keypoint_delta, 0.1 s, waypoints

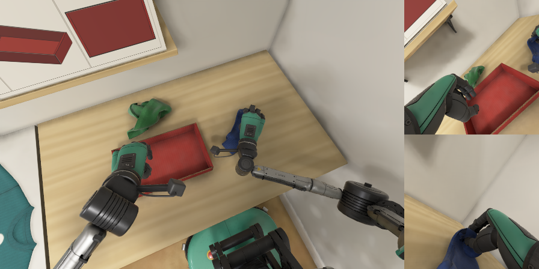R 170 628 348, 19 62 76, 13 -79 60, 5, tips 16 34 125, 21 55 127, 4 54 127, -13 48 122, -28 49 109. L -145 498 121, -1 100 8, 17 8 -98, 18, tips 15 -30 124, 21 -63 125, 4 -63 125, -13 -64 122, -28 -66 109. Base. Camera 676, 0 93 38, 100 0 0

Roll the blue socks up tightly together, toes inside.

R500501497500498500499506495t501518495i499486495m500493497r500499499l500500500 L500501499499499506500499497t501500500m501499500r500501500l500500500 B500499500
